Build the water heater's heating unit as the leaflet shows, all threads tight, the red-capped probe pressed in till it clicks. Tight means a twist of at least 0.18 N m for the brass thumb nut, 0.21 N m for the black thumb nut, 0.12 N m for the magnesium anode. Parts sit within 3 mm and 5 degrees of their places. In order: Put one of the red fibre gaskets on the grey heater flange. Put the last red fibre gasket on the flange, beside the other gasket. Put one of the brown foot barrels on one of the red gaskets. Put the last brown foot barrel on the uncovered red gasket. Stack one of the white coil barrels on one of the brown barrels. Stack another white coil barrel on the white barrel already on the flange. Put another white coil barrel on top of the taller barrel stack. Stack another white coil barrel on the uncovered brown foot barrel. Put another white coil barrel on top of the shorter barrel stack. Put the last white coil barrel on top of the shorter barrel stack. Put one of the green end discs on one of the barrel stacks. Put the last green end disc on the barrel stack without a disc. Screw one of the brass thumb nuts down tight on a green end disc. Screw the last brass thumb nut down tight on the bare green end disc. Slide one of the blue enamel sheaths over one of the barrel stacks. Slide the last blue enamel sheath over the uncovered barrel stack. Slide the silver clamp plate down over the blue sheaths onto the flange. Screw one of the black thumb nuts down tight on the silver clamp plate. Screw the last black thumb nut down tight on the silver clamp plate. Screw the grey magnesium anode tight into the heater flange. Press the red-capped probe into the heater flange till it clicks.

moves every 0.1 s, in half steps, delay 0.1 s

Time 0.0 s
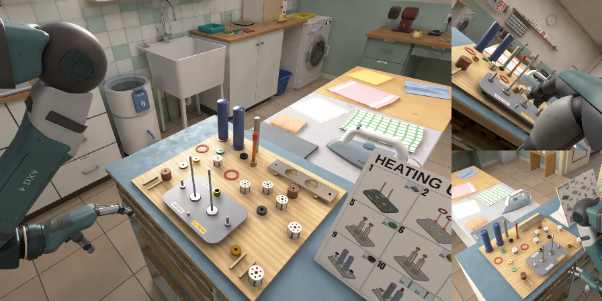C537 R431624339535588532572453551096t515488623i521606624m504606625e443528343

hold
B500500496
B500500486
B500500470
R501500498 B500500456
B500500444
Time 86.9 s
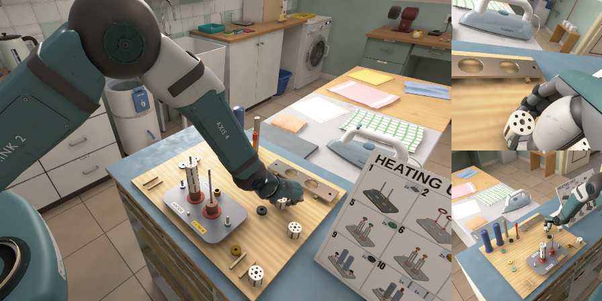C537 R538638374498594534600500506026t515526624i524566625m507566625e469517328

R435432486500496500500
R428428484500496500500
R425428485500496500500
R425428485500494502500
R425428487500494502500
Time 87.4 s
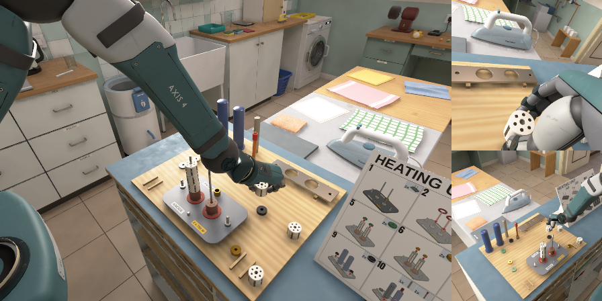C537 R521620370497594535600499509026t515526624i524566625m507566625e454500322

R425426485500494502500
R423426485500494502500
R423428487500494500500
R427432488500494500500
R441444489500494502500
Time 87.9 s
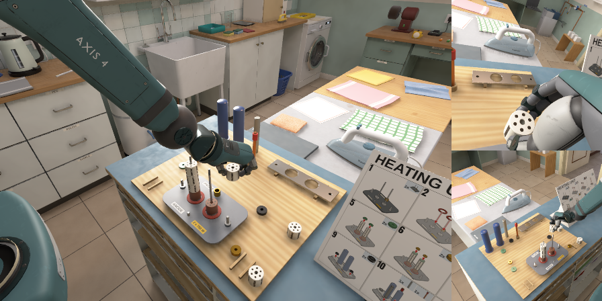C537 R502601365496594534599499514026t515526624i524566625m507566625e431486311

R456458493
R476476498500496502500
hold
hold
hold
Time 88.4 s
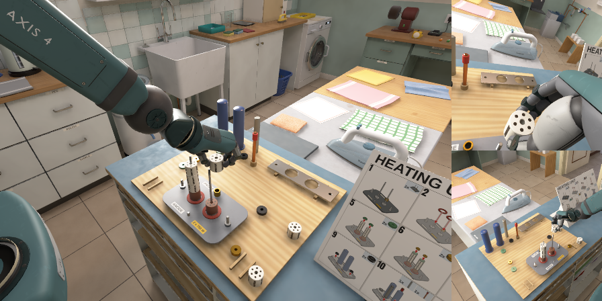C537 R494594364494594534599500517026t515526624i524566625m507566625e419482304

R484504506500496500500
R468506511500492500500
R473508510
R486508507
R495508503
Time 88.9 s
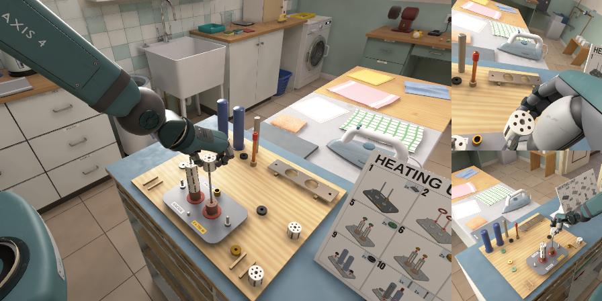C537 R489595365493594533598500520026t515526624i524566625m507566625e418482303

R498506501
R500506502500500500500
R500506502
R500504500
R500504500
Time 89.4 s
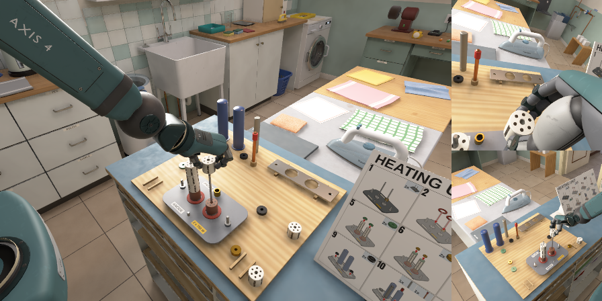C537 R489597366493594534598500521026t515526624i524566625m507566625e419482305

hold
hold
R500500500
hold
R500504500
R500528500
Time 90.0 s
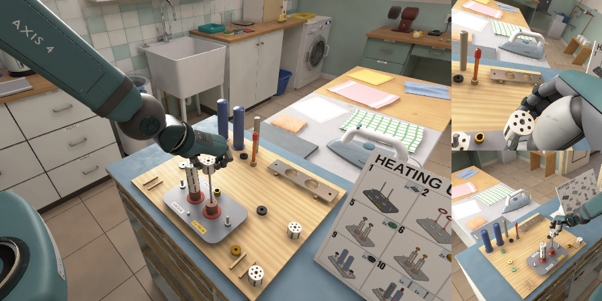C537 R489597366493594534598500521026t515526624i524566625m507566625e419482305

R500554500
R502574500
R500584500
R498584500
R500580500
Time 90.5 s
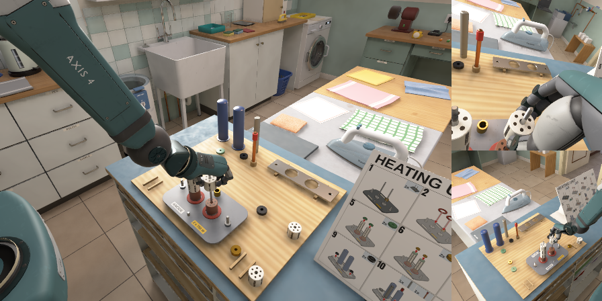C537 R489614366493594533598500521026t515526624i524566625m507566625e431486314

R500564500
R500544500t502510498i499495499m500496499
R500520498t501503500i500498500m500499500
R500508498t500499500i500501500m500501500
R500502500t500497500i500503500m500503500
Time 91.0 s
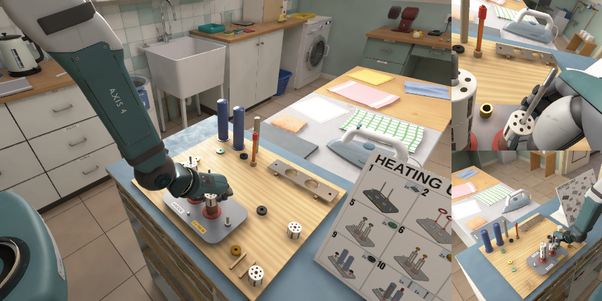C537 R489626366493594534598500521027t515525624i524567626m507567625e444494323

Rt500495500i500505500m500505500
Rt500495500i500506500m500507500
Rt500497500i500504500m500505500
R500496498t500498500i500503500m500504500
R507482487498502500500i500502500
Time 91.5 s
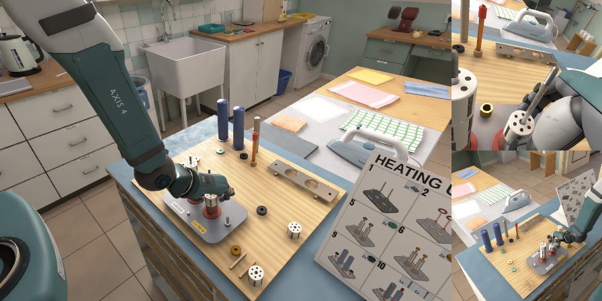C537 R489627366493594534598500521039t515519624i524574625m507574625e444494323

R519472474498506500500
R546488458496512499500
R572510450494516499500
R594518453494516499500
R603514460494514499500
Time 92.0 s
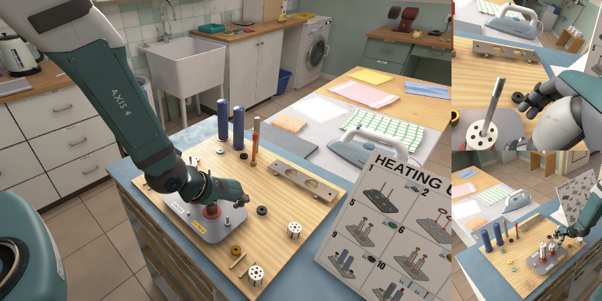C537 R500625357496595531599500512042t515519624i524575625m507575625e445493318

R606510465494512499500
R605508467494510500500
R607506469494508500500
R604506472494506499500
R586506478494504499500
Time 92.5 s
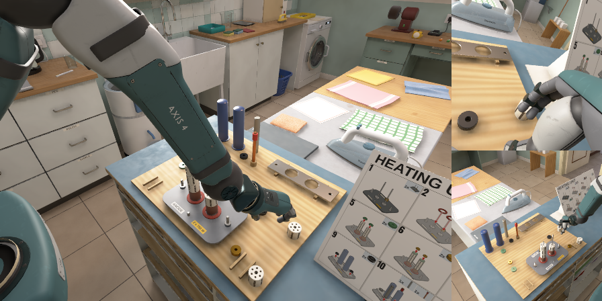C537 R528627349498596526600501503042t515519624i524575625m507576625e457500316

R564506485
R535504490
hold
R500500498500500498500
hold
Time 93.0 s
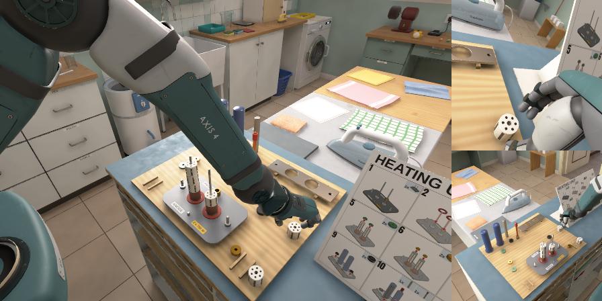C537 R539628347499597524600500501042t515519624i524575625m507576625e464505315

hold
R512514509
R523528516500498500500
R523540516
R514544510
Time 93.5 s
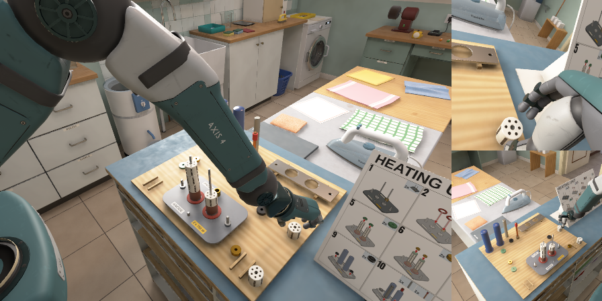C537 R542632349499597524600500502042t515519624i524575625m507576625e466508316

R505540503
R501532502
R500520500
hold
hold
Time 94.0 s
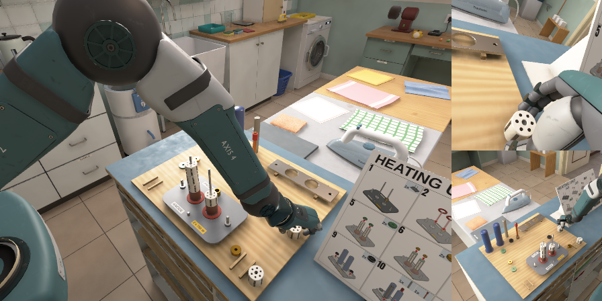C537 R543641350499597524600500502042t515519624i524575625m507576625e471515318

Rt500505500i500495500m500495500
hold
Rt500505500i500494500m500495500
Rt500504500i500494500m500495500
Rt500504500i500494500m500495500
Rt500504500i500497500m500495500
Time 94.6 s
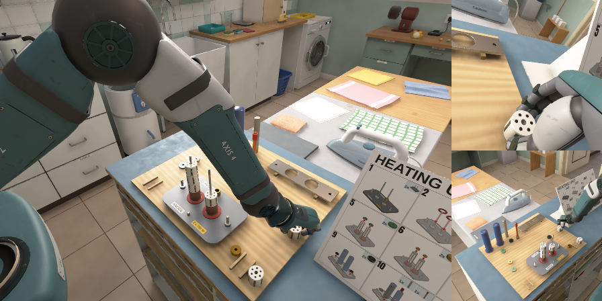C537 R543640350500597524600500502030t515524624i524569626m507569625e471515318

Rt500502499m500499499
Rt501507499i499496499m500498499
Rt501512497i499494498m499495498
Rt501514497i499493498m499494498
Rt501514497i499492498m500493498
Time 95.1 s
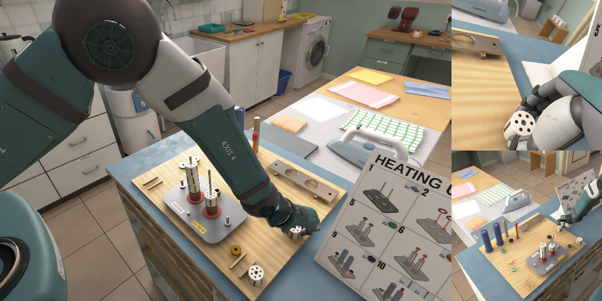C537 R543640350500597524600500502026t515525624i524566625m506567625e471515318

hold
hold
hold
R486478507500498500500
R470454513500496500500
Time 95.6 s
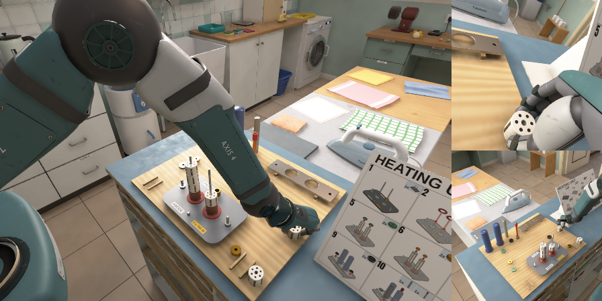C537 R543640350499597524600500502026t515526624i524566625m507567625e471515318

R448434518500492500500
R433424522500490500500
R423418526500490500500
R421418526500488502500
R424418524500488502500
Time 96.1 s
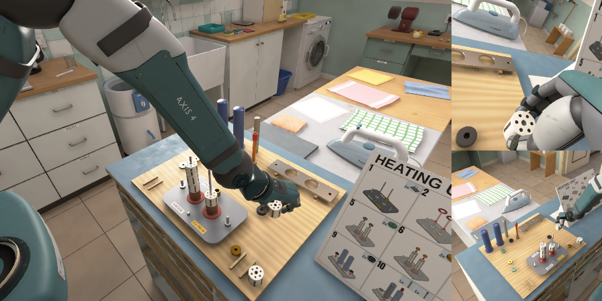C537 R528622355498597524600499510026t515526624i524566625m507567625e457500317

R424416524500488502500
R421416526500488502500
R419420527500486502500
R415426526500484500500
R415434526500484500500
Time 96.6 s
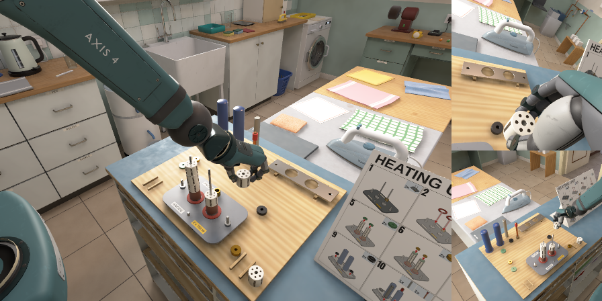C537 R508600361495597524598500521026t515526624i524566625m507567625e433486310

R422458522500486502500
R438486517500490502500
R466500512500494502500
R488500507
hold
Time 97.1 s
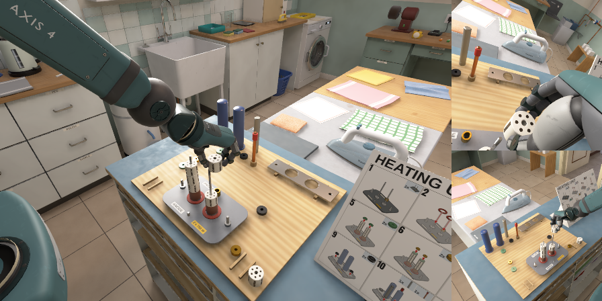C537 R493594364493597523595500530026t515526624i524566625m507567625e419482304

hold
hold
R500500500500500500500
R493504502500498500500
R479508509500494500500
R477510511
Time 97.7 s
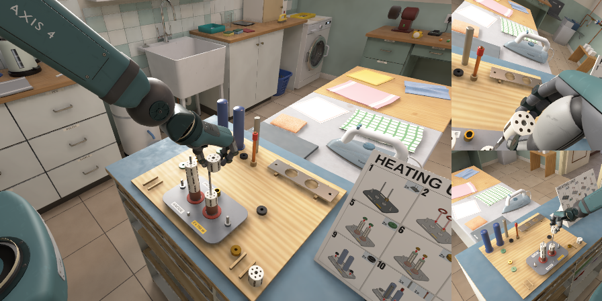C537 R492594365492597523595500531026t515526624i524566625m507567625e418482304

R486508507
R495506503
R500506502500500500500
R500506502
R500506500
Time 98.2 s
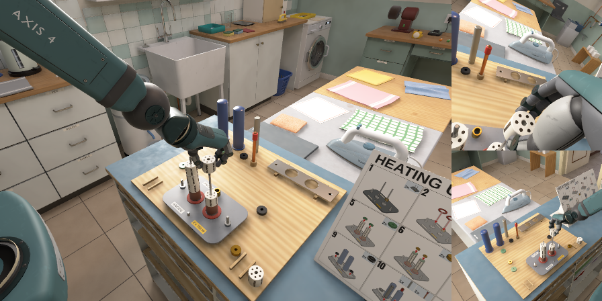C537 R489596366492597523594500533026t515526624i524566625m507567625e419482305

hold
R500504500
R498504500
hold
R500500500
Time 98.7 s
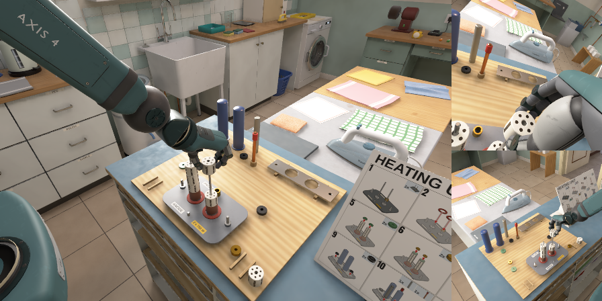C537 R489597366492597523594500533026t515526624i524566625m507567625e420482305

hold
hold
R500528500
R500558500
R502580500
R502582500
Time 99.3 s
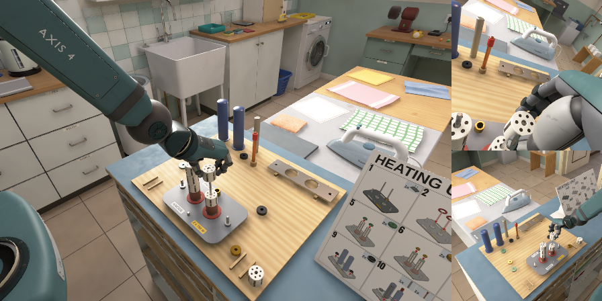C537 R489605366492597523594500533026t515526624i524566625m507567625e424483309

R500566500
R498546500t501510498i499495499m499495499
R498524500t500504500i500498500m500498500
Rt500499500i500501500m500501500
R500502500t500497500i500503500m500503500
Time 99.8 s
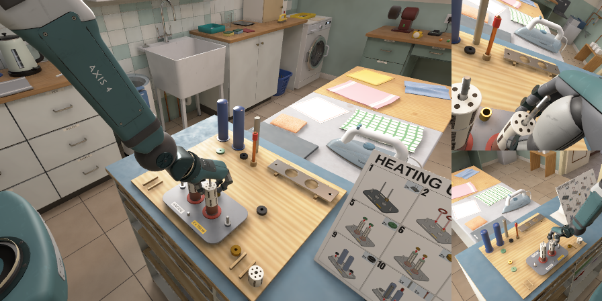C537 R489618366492597523594500533027t515525625i525566626m507567626e436489318

Rt500495500i500505500m500505500
Rt500494499i500508499m500507499
Rt500497500i499505500m500504500
Rm500502500
R502496499t500499500i500502500m500502500
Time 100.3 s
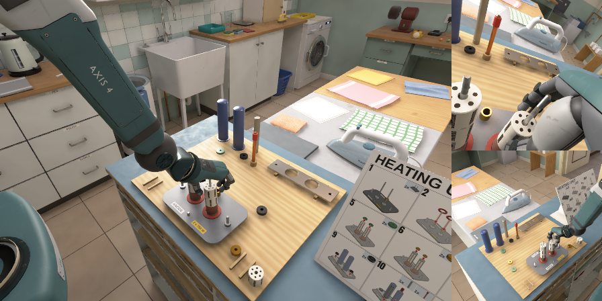C537 R489619366492597523594500533040t515519624i524574625m507574625e436489318

R509486490496498499500i500501500
R516480477493496496500
R527496451485494494500
R535518426481494493500
R541528411477494492500
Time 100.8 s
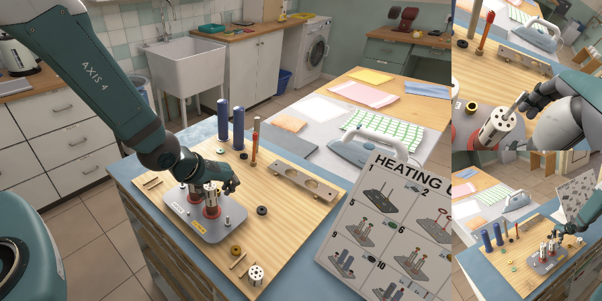C537 R493617359494599515593500536043t515518624i524575626m507576625e435488315

R542524405478494490500
R543522403478496490500
R543522403478496490500
R543524403478496490500
R540524407480494491500
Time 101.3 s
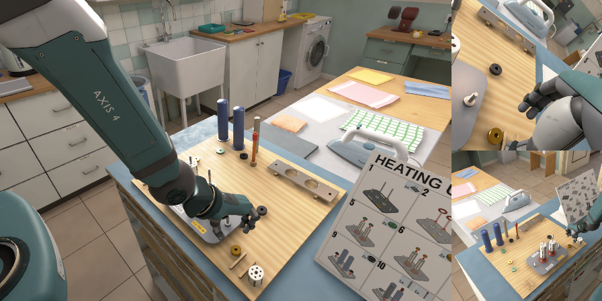C537 R504624335502600496592500540043t515518624i524575626m507576625e443490310

R533520424482496491500
R527516443487496495500
R516510467493498496500
hold
hold
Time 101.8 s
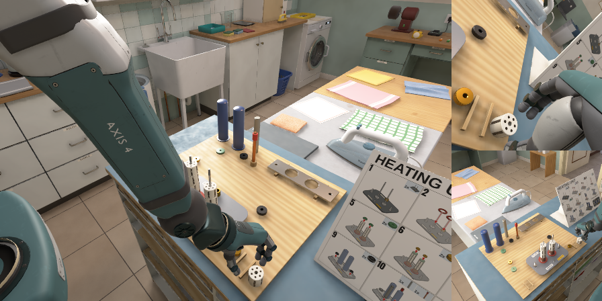C537 R511628320507599485590500543043t515518624i524575626m507576625e451493305

hold
R512516503
R523532506
R523544506
R516546504
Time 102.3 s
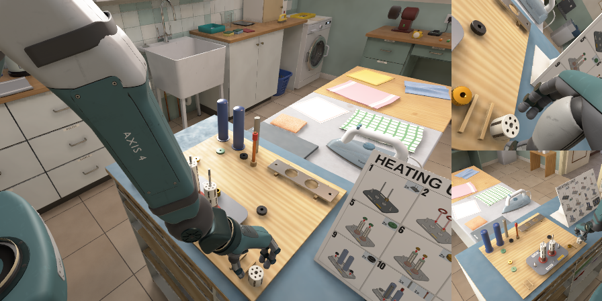C537 R514632320508598484590500543043t515518624i524575626m507576625e455496306

R506540501
R501532502
R500518502
hold
hold
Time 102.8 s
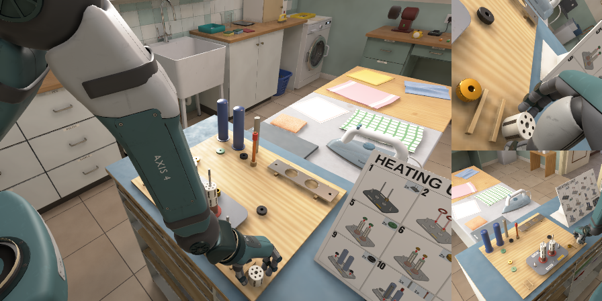C537 R515640321508599485590500543043t515518624i524575626m507576625e463503308

Rt500505500i500494500m500495500
hold
Rt500505500i500494500m500495500
Rt500504500i500494500m500495500
Rt500504500i500494500m500495500
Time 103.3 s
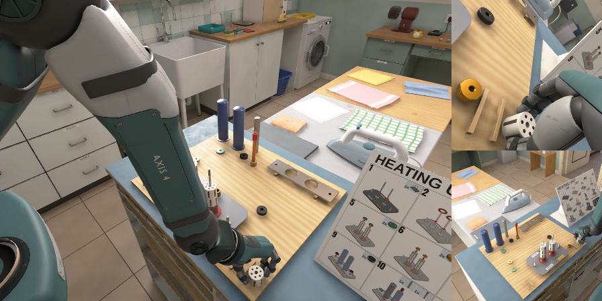C537 R515640321508599485590500543032t515523624i524569626m507570625e463503308

Rt500504500i500496500m500495500
Rt500501500m500499500
Rt501506499i499496499m500498499
Rt501511497i499494498m499496498
Rt502515497i499493498m499494498
Ri499493498
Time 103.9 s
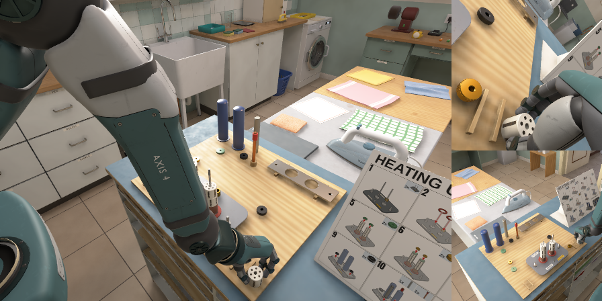C537 R515640321508599485590500543027t515524625i524566626m507567625e463503308

Rt501514497i499491498m500494498
hold
hold
R500476502
R496448507500498500500
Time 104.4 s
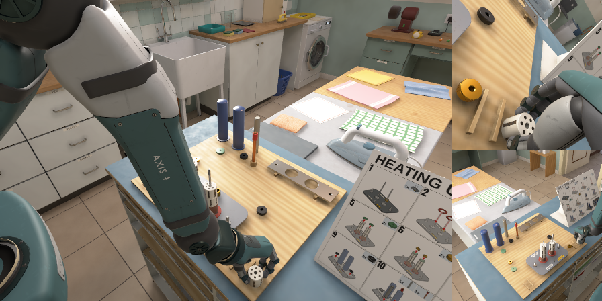C537 R515640321508599485590500543026t514525624i524565626m506566625e463503308

R488422516500494500500
R484408525500492500500
R480404532500490502500
R478406538500488502500
R473410549500486500500
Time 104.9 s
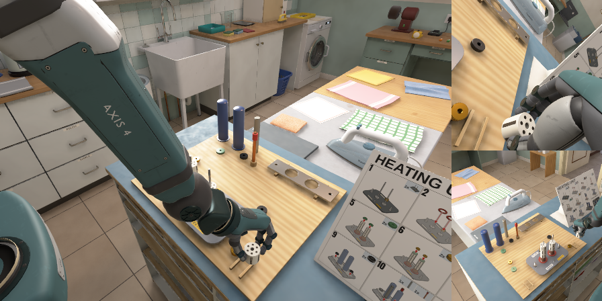C537 R512621326508598485588500548026t514525624i524565626m506566625e445490306

R471416559500484500500
R468426568500480500500
R466436578500478500500
R462448585502476500500
R459458591501476502500
